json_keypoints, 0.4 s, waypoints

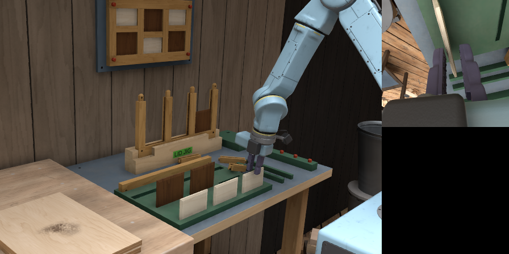R 486 20 59, 13 0 -99, 99 0 13, 16. Base. Camera -202 987 511, 67 -68 -28, -70 -71 5
{"arm": {"points": [470.4, 19.8, 178.4, 468.0, 19.5, 57.1, 503.7, 19.6, 61.7]}, "base": [0.0, 0.0, 0.000]}

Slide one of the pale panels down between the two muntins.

{"arm": {"points": [471.0, 19.3, 174.3, 468.9, 19.0, 53.0, 504.6, 19.2, 57.8]}, "base": [0.0, -0.1, 0.000]}
